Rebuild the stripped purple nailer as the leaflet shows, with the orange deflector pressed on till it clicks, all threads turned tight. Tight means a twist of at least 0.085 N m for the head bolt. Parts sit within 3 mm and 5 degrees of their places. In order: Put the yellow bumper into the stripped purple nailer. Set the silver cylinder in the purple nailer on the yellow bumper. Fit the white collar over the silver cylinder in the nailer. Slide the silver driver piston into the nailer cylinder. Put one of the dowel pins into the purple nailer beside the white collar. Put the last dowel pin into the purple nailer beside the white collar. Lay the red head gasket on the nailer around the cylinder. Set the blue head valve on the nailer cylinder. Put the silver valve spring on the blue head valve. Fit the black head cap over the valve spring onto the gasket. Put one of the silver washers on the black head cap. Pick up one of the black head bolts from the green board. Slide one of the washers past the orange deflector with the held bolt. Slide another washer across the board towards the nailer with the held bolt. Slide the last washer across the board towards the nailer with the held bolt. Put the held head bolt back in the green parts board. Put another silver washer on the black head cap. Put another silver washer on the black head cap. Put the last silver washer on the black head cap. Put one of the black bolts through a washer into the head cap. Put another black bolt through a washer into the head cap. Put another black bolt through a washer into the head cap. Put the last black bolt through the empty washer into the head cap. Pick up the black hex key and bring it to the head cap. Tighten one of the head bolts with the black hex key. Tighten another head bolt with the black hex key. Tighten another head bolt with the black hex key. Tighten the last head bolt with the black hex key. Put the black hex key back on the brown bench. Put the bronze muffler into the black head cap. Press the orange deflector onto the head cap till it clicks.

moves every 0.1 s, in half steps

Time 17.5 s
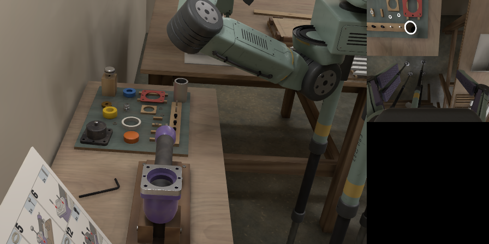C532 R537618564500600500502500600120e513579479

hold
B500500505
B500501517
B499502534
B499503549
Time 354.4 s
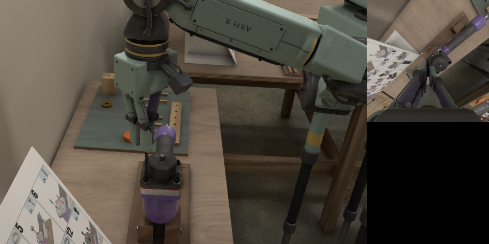C532 R491600402500600500570500571004e577569408

R503502502501560498500
R503502502500588500500
R506502502500606500500
R506502502501616498500
R506502499501620498500
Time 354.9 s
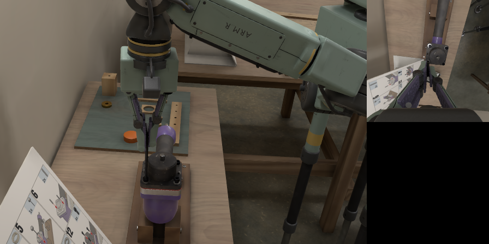C532 R492600403500600499600500499004e576574406

R506502499501618498500
R507502497502618501500
R505502496500616500500e503508495
R503502495501616498500
R500502496501616498500e502498501
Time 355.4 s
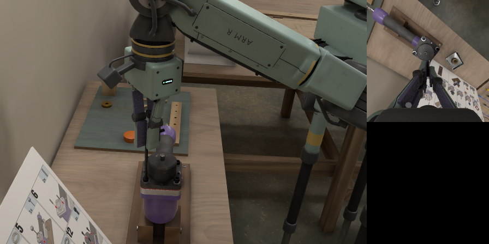C532 R494600402500600500546500411004e575578404

R500502496500618500500
R500502496500618500500e499508497
R499502494500616500500e499498502
R498502496500618500500
R496502495500616500500e496502500
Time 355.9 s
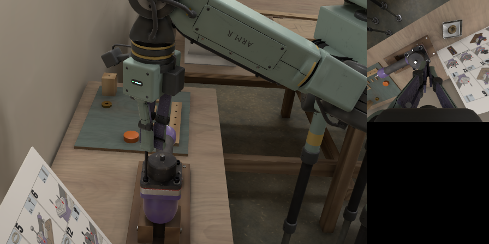C532 R494600401500600500453500412004e575579404

R495502497501618498500e497492505
R494502498500614500500
R494502501500616500500e494502501
R494502501500618500500e496496502
R494502501500618500500
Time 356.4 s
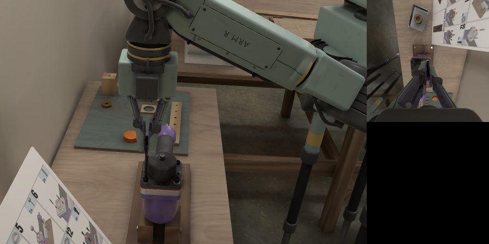C532 R492600400500600500401500511004e574578404

R493502503500616500500e491508499
R495502504501616498500e498496503
R497502505500614500500
R498502506500602500500
R500502504500580500500
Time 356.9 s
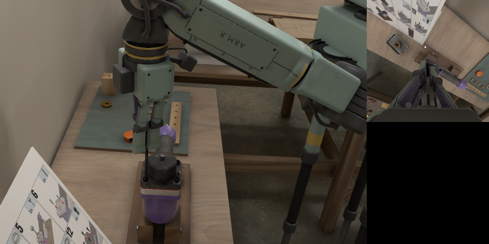C532 R491600401499600500456499590004e572579404

R501502503498548499500
hold
R502502501498508499500
hold
R502502501498502499500
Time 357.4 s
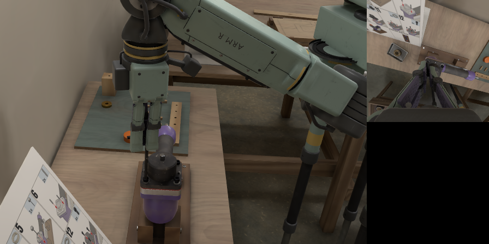C532 R491600401500600501474499596004e572580404

R500502500498482499500
R501500498498464499500
R501494498500472500500
R500488500500484500500
R502488501500474500500
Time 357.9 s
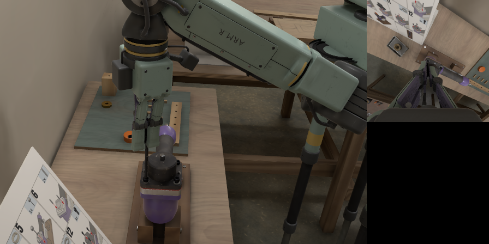C532 R491599401500600500454500589004e572579405

R502494501500450500500
R500496500500420500500
R499496502500398500500
R501494506500386500500
R503492507500386500500e513468513
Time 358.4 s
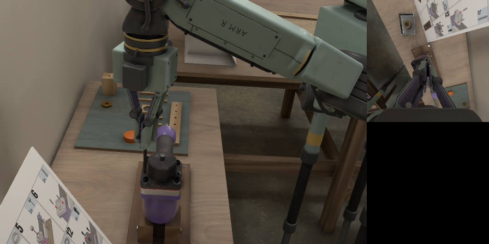C532 R491598401500600500403500525004e573574406

R503494509500386500500e515468514
R501496513502386501500e515470514
R500498514502386501500e511476512
R501498517500384500500e504490505
R501500520500386500500e501502498
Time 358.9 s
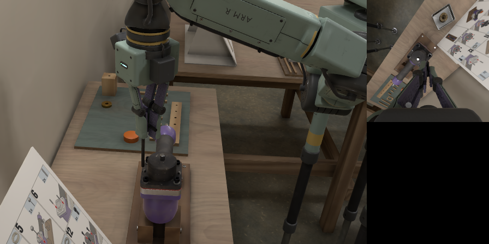C532 R492597405500600500431500427004e576568410

R500500522500382500500e501502498
R503500521500384500500e503498499
R503500521500384500500e503496502
R503500521500384500500e503502499
R503500521502384501500e504498500
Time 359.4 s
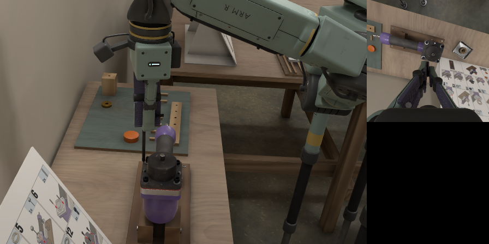C532 R492597411500600500530500405004e577568409

R503500521502386501500e501500498
R504500519501384498500e500508496
R504500517501386498500e498502499
R500500514501384498500e498504499
R501498513500382500500e502494504
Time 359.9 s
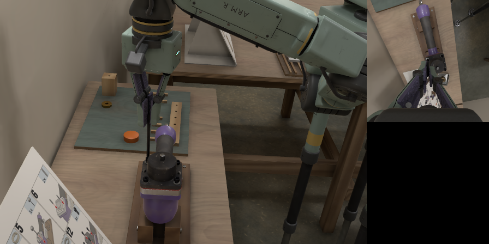C532 R493597416500600500598500481004e577568409

R501500510500386500500e502498501
R500500507500384500500e502496501
R498500503500388500500e497504498
R499500502500412500500
R499500502500442500500
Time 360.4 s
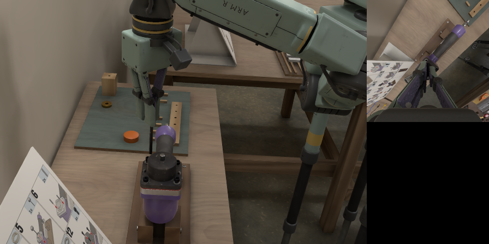C532 R493597417500600500578500563004e577567409

R500500500500470500500
R500500500500490500500
hold
R500500500500500500500
hold
R496502495
R494506491
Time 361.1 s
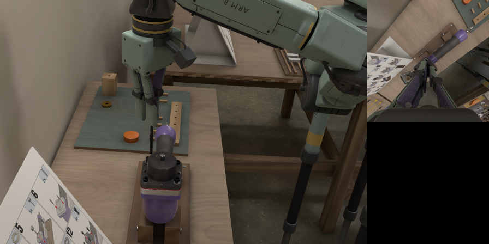C532 R493597417500600500568500573004e578566410

R493510493500498500500
R497510498
R498508499
R500506500
R500504500
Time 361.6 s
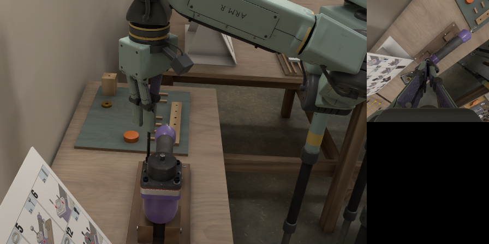C532 R492599416500600500568500574004e577567410

R500502500
hold
hold
R502502501500528500500
R502502501500558500500e494524487
R503502502500586500500
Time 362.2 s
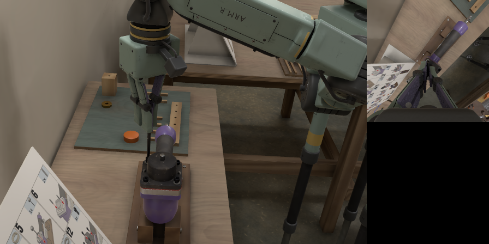C532 R492599416500600500585500552004e577569409

R504502500500604500500
R506502502500612500500
R506502499500612500500
R506502499501610498500
R505502496501614498500e499512494
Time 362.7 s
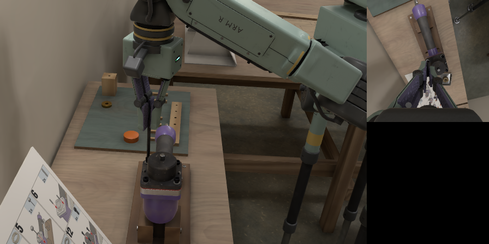C532 R493599416500600500589500454004e574577405

R505502496500612500500
R505502496500612500500e506500499
R503502495500614500500
R500502496500614500500e503494502
R499502494498612499500
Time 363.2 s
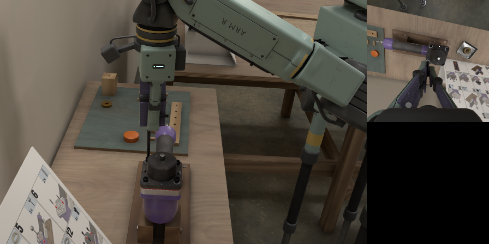C532 R494599415500600500506500400004e575578404

R499502494498612499500e500498500
R499502494500614500500e500498500
R498502496500614500500e503494502
R496502495500614500500e499498502
R495502497500614500500e493504500
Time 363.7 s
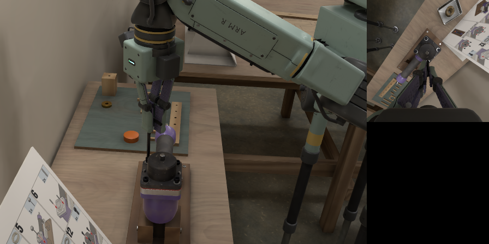C532 R494600413500600500417500445004e575577404

R494502498500612500500e494500501
R494502498500612500500
R494502501500612500500e496498502
R494502501500614500500
R495502504500614500500e499496502
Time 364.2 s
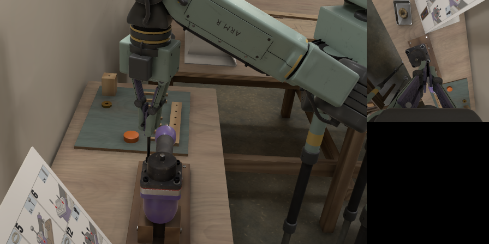C532 R492600413500600500410500544004e573578405

R495502504500610500500e499494502
R497502505500612500500
R497502505500612500500
R498502503501596498500e492512497
R498500503500572500500
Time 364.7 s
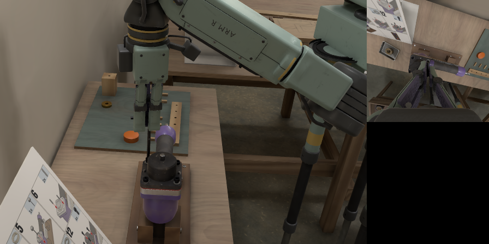C532 R491600414500600500483500599004e571579404

R499494502500528500500
R500488500500492500500e503486507
R501488498502464501500
R502494497502444501500
R503498495500416500500
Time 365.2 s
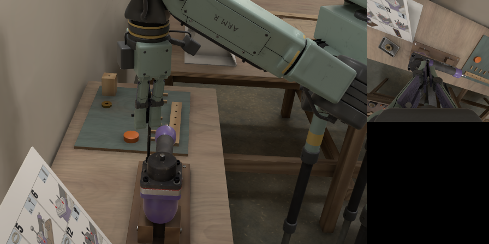C532 R491598414500600500460500592004e572577405

R503500495500394500500
R504500498500384500500
R505500496500384500500
R504498498500382500500
R506498499500380500500
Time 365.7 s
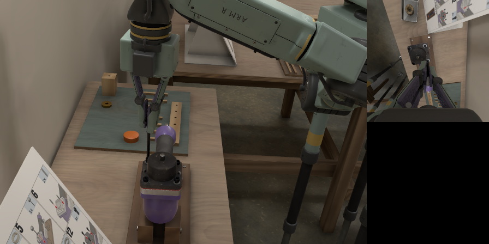C532 R492598413500600500400500509004e576570408

R507500500500382500500e512490503
R506500502500382500500e507498500
R505502503502384501500e505504496
R504500505500382500500e503500499
R504500505500378500500e503502499
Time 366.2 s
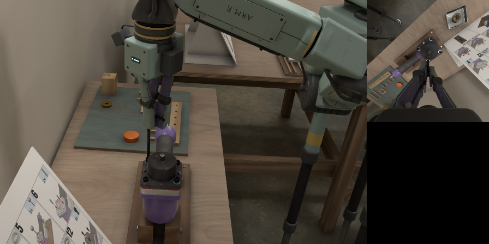C532 R494598414500600500446500416004e579568409

R501498506500380500500e501502498
R501500506500382500500e502498501
R501500506500380500500e498502499
R500500504500382500500e499500502
R497500505502380501500e496500500
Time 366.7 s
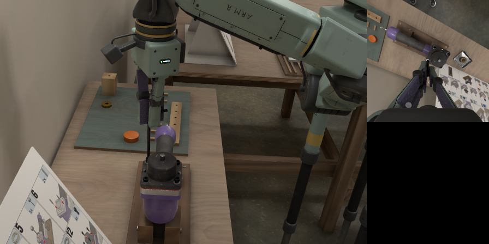C532 R494598415500600500551500414004e579568409

R495500504500382500500e496500500
R495500504500382500500e494498501
R496500502500380500500e497494505
R494500501500382500500e493504500
R493498500500382500500e493498503
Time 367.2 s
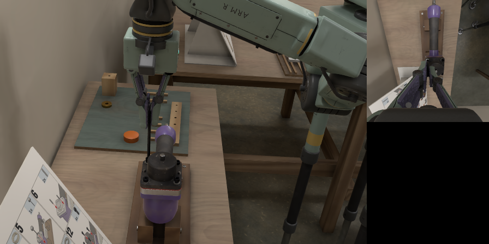C532 R493598416500600500600500494004e577568409

R493500500500384500500e493502500
R497500501500408500500
R498502499502440501500e502500501
R499504497500470500500
R498508499
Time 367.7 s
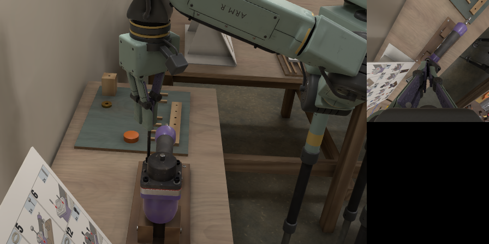C532 R492598416500600500579500561004e577568409

R500508500
R500508500
hold
R500502500500500500500
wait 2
R502502501500528500500
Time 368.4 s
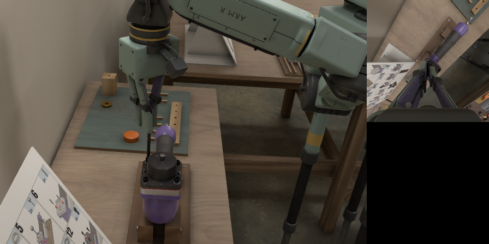C532 R492600416500600500579500561004e577568409

R503502502500562500500
R504502500500590500500
R504502500501606498500
R506502499501616498500
R506502499500618500500
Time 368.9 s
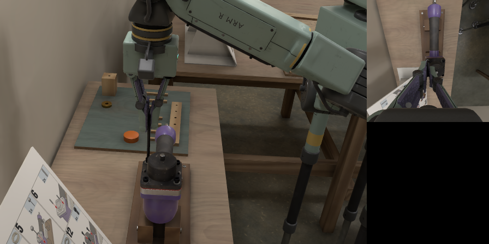C532 R493600416500600500599500483004e575574406

R507502497500618500500e498520489
R505502496500616500500e497512493
R503502495500616500500e501502498
R503502495500618500500e501502498
R502502494500618500500e504496500
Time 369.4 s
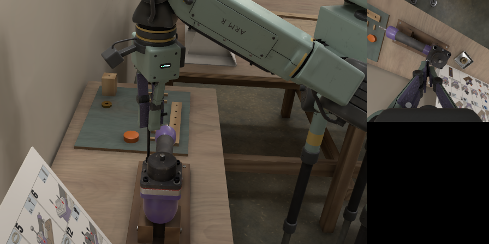C532 R494600415499600500531500405004e575578404

R499502494500620500500e500500500
R499502494498620499500e501496503
R498502496498616499500e497502501
R496502495500620500500e496502500
R496502495500618500500e496502500
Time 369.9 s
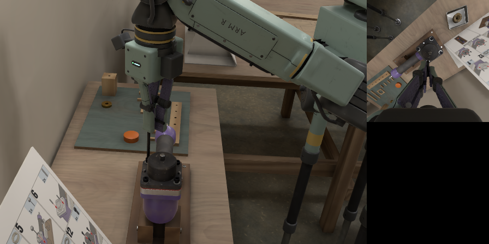C532 R494600414500600500438500421004e575577404

R495502497500618500500e494506498
R494502498500618500500e494498501
R493502500500618500500e492500502
R494502501500618500500e498496503
R493502503500618500500
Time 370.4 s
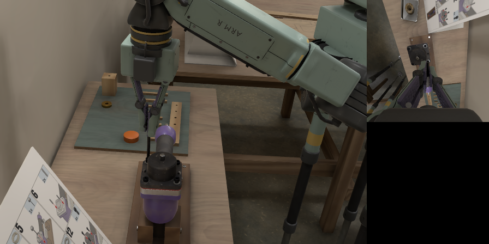C532 R492600413500600500404500529004e574577405

R495502504500618500500
R497502505500620500500e488514497
R497502505500614500500e496504500
R500502504500600500500e500500500
R500500504500574500500
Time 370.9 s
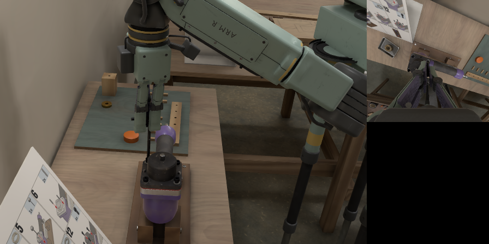C532 R491600414500600500476500597004e571580404

R499496502500534500500e501494503
R500490500500492500500
R501488498500462500500
R501492498500444500500
R500498496500418500500
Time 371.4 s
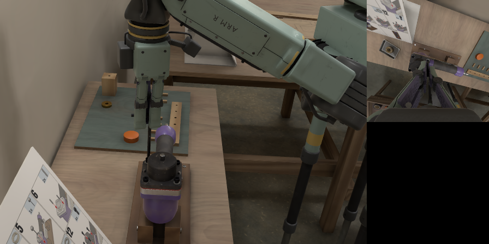C532 R491598414500600500468500595004e572577405

R503500495500394500500
R505498496502384501500
R505500496502382501500
R504500498500380500500e522464517
R506500499500382500500e517474511
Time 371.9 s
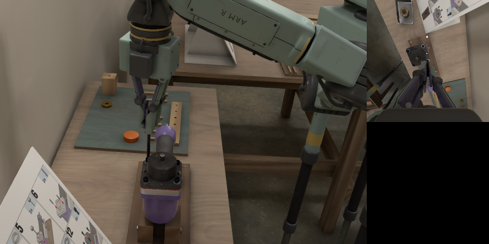C532 R492598413500600500402500521004e577570408

R507498500500382500500e511488505
R506500502500382500500e505504496
R505500503500382500500e506500499
R504500505500384500500e504502498
R504500505500380500500e503502499
